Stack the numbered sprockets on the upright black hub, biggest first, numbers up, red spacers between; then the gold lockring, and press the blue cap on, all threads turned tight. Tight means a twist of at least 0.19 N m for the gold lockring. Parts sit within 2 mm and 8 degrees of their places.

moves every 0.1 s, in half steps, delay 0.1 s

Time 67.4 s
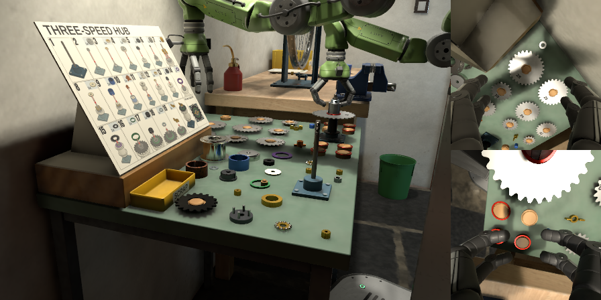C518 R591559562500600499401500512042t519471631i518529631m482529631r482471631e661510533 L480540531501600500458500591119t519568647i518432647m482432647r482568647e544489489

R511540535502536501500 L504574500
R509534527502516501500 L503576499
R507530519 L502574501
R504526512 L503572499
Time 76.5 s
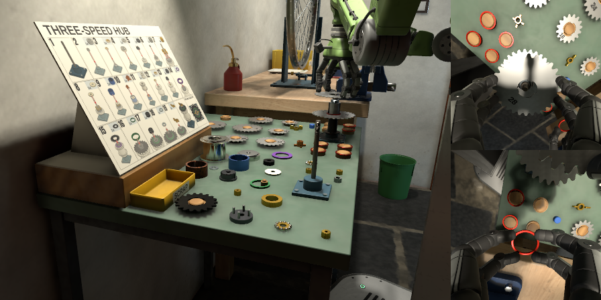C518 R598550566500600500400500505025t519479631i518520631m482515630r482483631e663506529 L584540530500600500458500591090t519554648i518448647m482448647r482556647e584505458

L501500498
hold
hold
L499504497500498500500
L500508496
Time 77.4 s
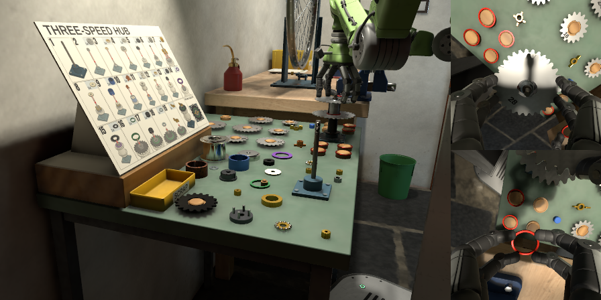C518 R598550566500600500400500505025t519479631i518520631m482516630r482483631e663506529 L584544529500600500457500590090t519554648i518448647m482448647r482556647e584506456

L500510500e500500496
L500510500e500500496
L501510498e500502496
L500498500
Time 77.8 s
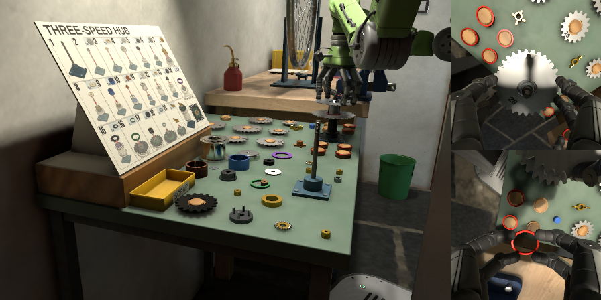C518 R598550566500600500400500505025t519479631i518520631m482516630r482483631e663506529 L584545529500600500457500590090t519554648i518448647m482447647r482556647e584506456

L501498498
hold
hold
hold
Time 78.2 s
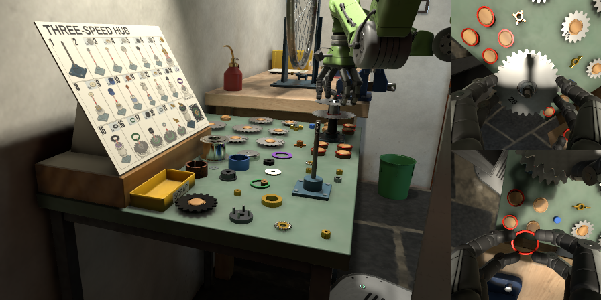C518 R598550566500600500400500505025t519479631i518520631m482516630r482483631e663506529 L584545529500600500457500590090t519554648i518448647m482448647r482556647e584506456

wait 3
L499498497500498500500
hold
Le499494497
L501500498
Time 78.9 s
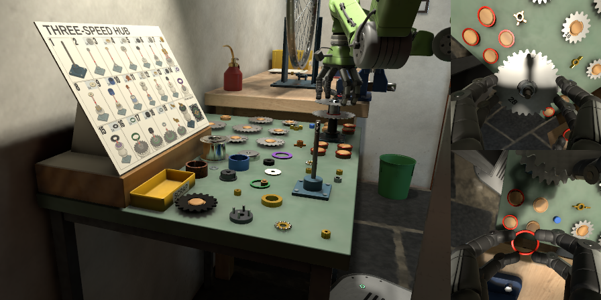C518 R598550566500600500400500505025t519479631i518520631m482516630r482483631e663506529 L584545529500600500456500590090t519554648i518448647m482448647r482556647e584505456

L503502499
hold
L502500501
hold
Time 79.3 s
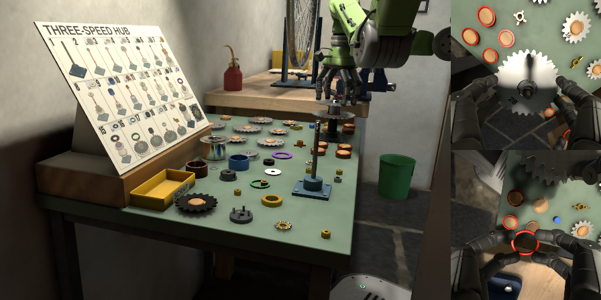C518 R598550566500600500400500505025t519479631i518520631m482516630r482483631e663505529 L584546529500600500456500590090t519554648i518448647m482448647r482556647e584505455

L500500500
L500502500
L500506500
L500508500
L501510498
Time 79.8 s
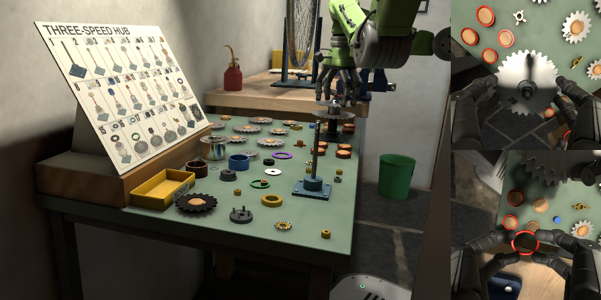C518 R598550566500600500400500505025t519479631i518520631m482516630r482483631e663505529 L584546529500600500456500590090t519554648i518448647m482448647r482556647e584505455

L501510498
L501510498
L500508500
L500508500
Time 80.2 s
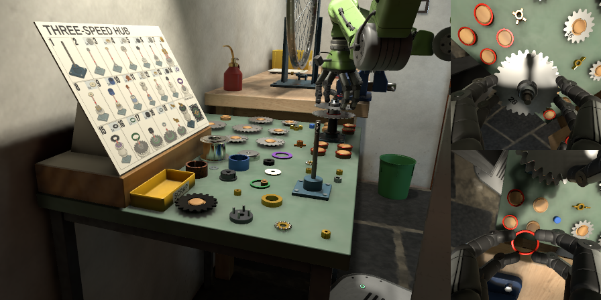C518 R598550566500600500400500505025t519479631i518520631m482516630r482483631e663505529 L584549529500600500456500590090t519554648i518448647m482448647r482556647e584506455

L501510498
L501510498
L501508498
L501508498
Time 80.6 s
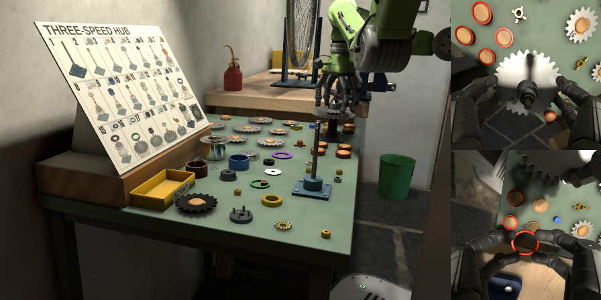C518 R598550566500600500400500505025t519479631i518520631m482516630r482483631e663505529 L584551529500600500456500590090t519554648i518448647m482448647r482556647e584507455

L501510498
L500510500
hold
hold
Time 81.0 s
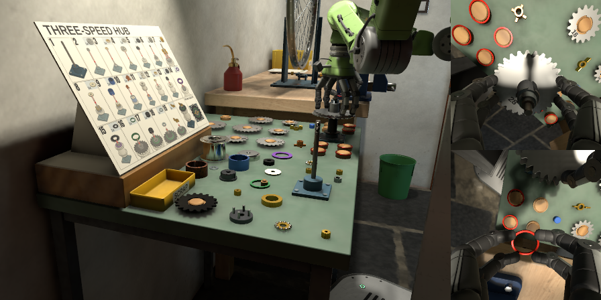C518 R598550566500600500400500505025t519479631i518520631m482516630r482483631e663505529 L584553529500600500456500590090t519554648i518448647m482448647r482556647e584508454

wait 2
L501502498t500489500i500519500m500519500r500479500
Lt500498500i500506501m500507501r500491501
Lt499507499i500492500m500492500r500505500
Lt499511499i500487499m500487499r500509499
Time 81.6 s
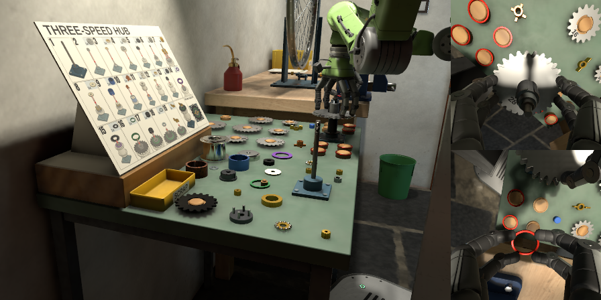C518 R598550566500600500400500505025t519479631i518520631m482516630r482483631e663505529 L584553529500600500456500590090t519554648i518448647m482447647r482556647e584508454

L501500498t499513499i500484499m500485499r500511499
L500496500t500507499m500489498r500510498
L493482503t500502499i500496499m500497499r500505499
R500498496 L482470505t500499500i500501500r500501500
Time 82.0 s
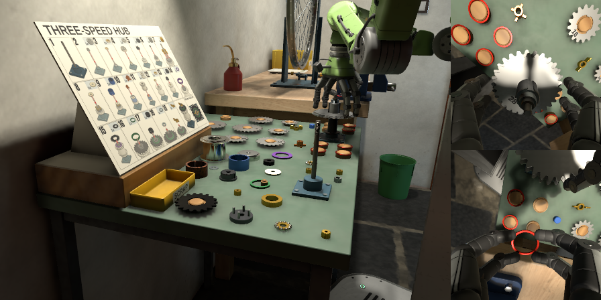C518 R598550566500600500400500505025t519479631i518520631m482516630r482483631e663505529 L584553529500600500456500590117t518566647i518433647m482433646r482566646e584508454

R495492482 L458458514m500502500r500498500
R487486465 L433456523
R476476442 L412470529500498500500
R469468423 L402492535
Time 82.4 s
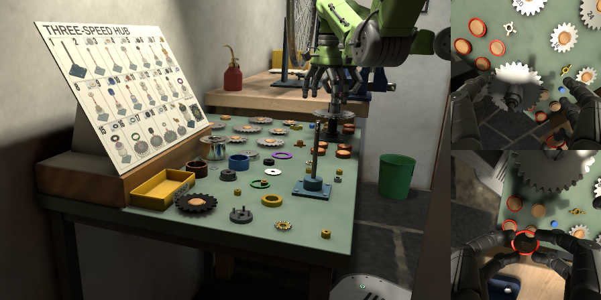C518 R596548561500600500400500505025t519479631i518520631m482516630r482483631e664505530 L574545533500600500456500590115t518565647i518434647m482435646r482565646e584505459

R464466411 L399510535
R462466407 L399520535
R462474407 L401526536501498503500
R464484411 L401528536
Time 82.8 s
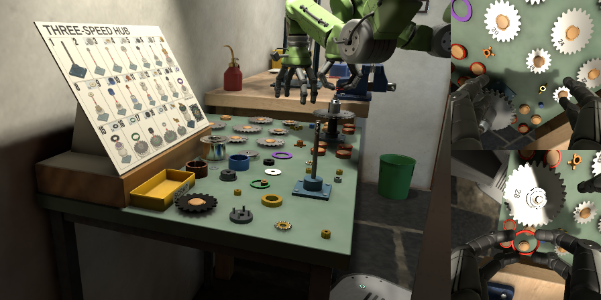C518 R589541543500600501400500505025t519479631i518520631m482516630r482483631e662504535 L553547540501600500455501589115t518565647i518435647m482435646r482565646e581504470

R473502431 L399528535
R485518457 L402528535502498501500
R494528480 L402528535
R498528492 L404528536
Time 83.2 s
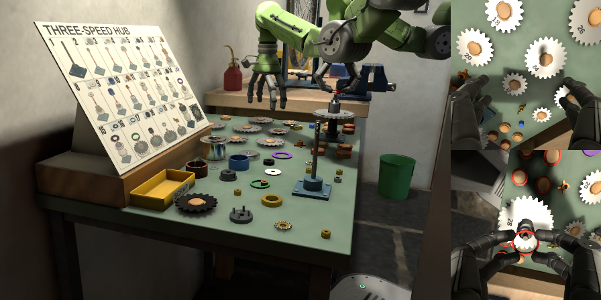C518 R584543531501600501400501505025t519479631i518520631m482516630r482483631e656505537 L532553548501600499454501589115t518565647i518435647m482435646r482565646e573504482

R502518497 L403526537501498503500
L403526537
L404526536
L407526533
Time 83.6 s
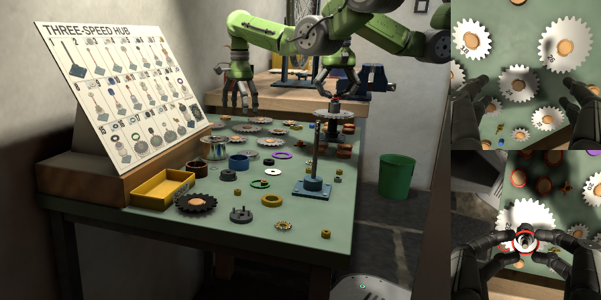C518 R584546530500600500400500505025t519479631i518520631m482516630r482483631e656508538 L511559555501600499453502588115t518565647i518435647m482435646r482565646e560501494

L420524529503498502500
Re509462501 L437520524e470486521
L455516519
L464514515
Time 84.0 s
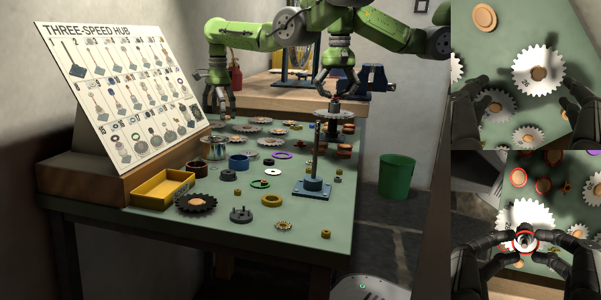C518 R584546530501600500400501505025t519479631i518520631m482516630r482483631e657506538 L495564560501600500453501588115t518565647i518435647m482435646r482565646e548496503

L474518512
L482518510
L491510504
hold
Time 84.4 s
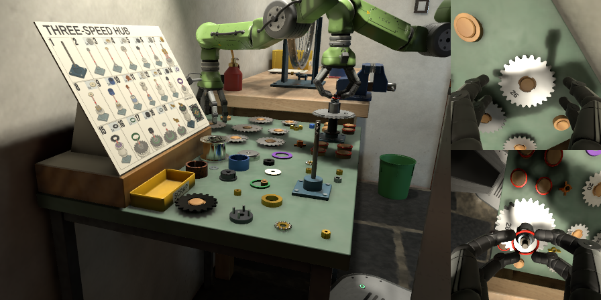C518 R584546530500600500400500505025t519479631i518520631m482516630r482483631e658503538 L490567563501600500452501588115t518565647i518435647m482435646r482565646e542491508

R501500498
L503498499
hold
hold
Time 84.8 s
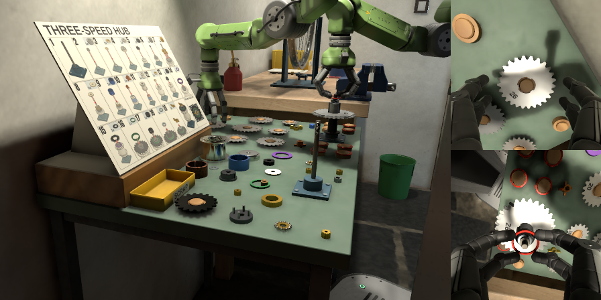C518 R584546530500600500400500505025t519479631i518520631m482516630r482483631e658503538 L490567563500600500452500588115t518565647i518435647m482435646r482565646e542491508

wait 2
R503506499t500504497i501491496m501498500r501504498
R503510499
R503510499
R501508498
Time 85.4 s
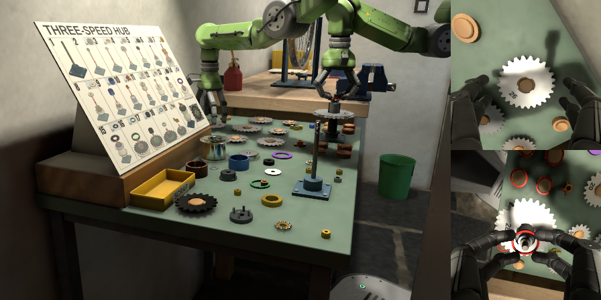C518 R584547530501600500400501505025t519479631i518520631m482515631r482483631e658504538 L490568563500600500452500588115t518565647i518435647m482435646r482565646e542491508

R501510498i501491496r501504498
R501510498i501491496r501504498
R501510498i501491496r501504498
R501510498i501491496r501504498
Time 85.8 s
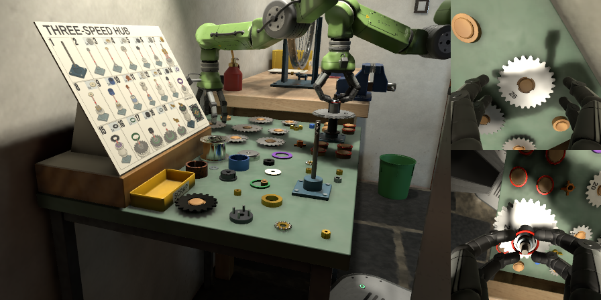C518 R584549530501600500400501505025t519479631i518520631m482515631r482483631e658505538 L490568563500600500452500588115t518565647i518435647m482435646r482565646e542491508

R501510498i501491496r501504498
R503510499i501491496r501504498
R503510499i501491496r501504498
R500510500i501491496r501504498
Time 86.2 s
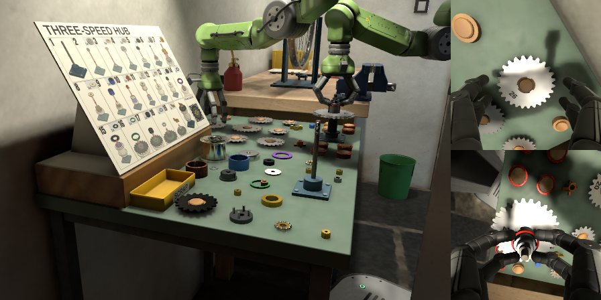C518 R584552530501600500400501505025t519479631i518520631m482515631r482483631e659506538 L490568563500600500452500588115t518565647i518435647m482435646r482565646e542491508

R500510500i501491496m501499499r501504498
R501510498i501491496m501499499r501504498
R501510498i501491496r501505498
R501510498i501491496r501504498
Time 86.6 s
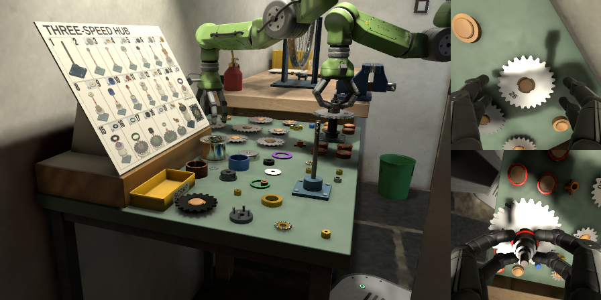C518 R584554530500600500400500505025t519479631i518520631m482515631r482483631e659507538 L490568563500600500452500588115t518565647i518435647m482435646r482565646e542491508

R503510499i501491496m501499500r501504498
R503510499i501491496m501499500r501504498
R501510498i501491496m501499500r502504498
R501508498i501491495m501499499r502504498
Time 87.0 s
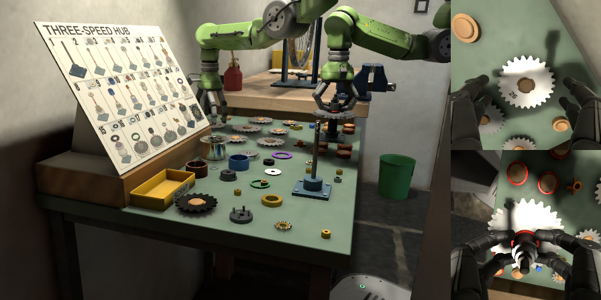C518 R584556530501600500400501505025t519479631i518520631m482515631r482483630e659507538 L490568563500600500452500588115t518565647i518435647m482435646r482565646e542491508

Ri501491496m501499499r502504498
Ri501491496m501499500r502504498
Ri501491496m501499500r502504498
Ri501491496m501499500r502504498
Ri501491496m501499500r502504498
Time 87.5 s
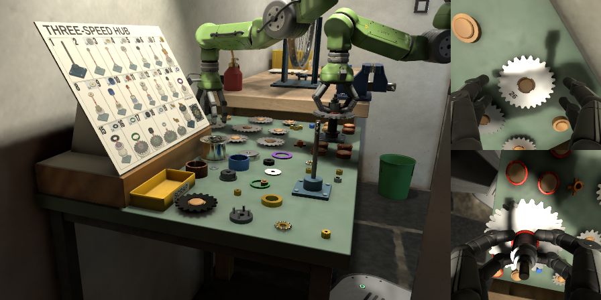C518 R584557530500600500400500505025t519479631i518519631m482515630r482483630e659508538 L490568563500600500452500588115t518565647i518435647m482435646r482565646e542491508

Ri501491496m501499500r502504498
Ri501491496m501499500r502504498
Ri501491496m501499500r502504498
Ri501491496m501499500r502504498
Ri501491496m501499500r502504498
Ri501491496m501499500r502504498
Rt500503499i501493497m501499500r501503499
R504502498t500501500i500498499r500501500
Rt500499500i500501500m500501500r500499500
Rt500498500m500502500r500498500
R501502498t500497500i500502500m500503500r500497500
Rt500497500i500503500m500503500r500497500
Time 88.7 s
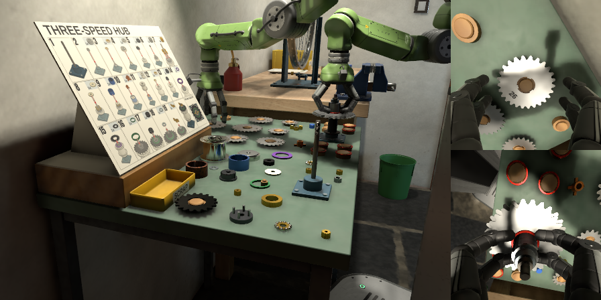C518 R584557530500600500400500505026t519478630i518520630m482516630r482482630e659508538 L490568563500600500452500588115t518565647i518435647m482435646r482565646e542491508

R501500498t500493501i500507500m500508500r500492500
Rt500490501i500511500m500515500r500488500
R503496499t500490501i500511500m500514500r500489500
R503482499t499492501m500507500r500495500
